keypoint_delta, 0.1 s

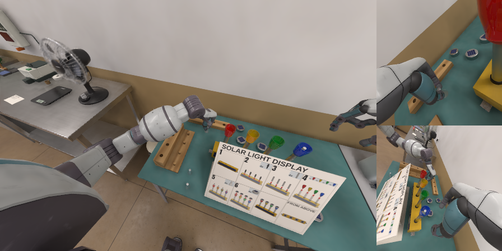R 534 328 251, 0 100 0, -65 0 76, 37, tips 21 19 153, 21 97 154, 9 55 92. L 120 597 511, 0 100 1, -70 0 -72, 0, tips 22 -44 153, 24 -71 155, 9 -56 78. Base. Camera 692, 0 75 66, 100 0 0

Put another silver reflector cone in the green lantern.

R500500500497501504503501497t500500500i500500500m500500500 L514450490495499498506499500t501493498i501508497m500500500 B500500500
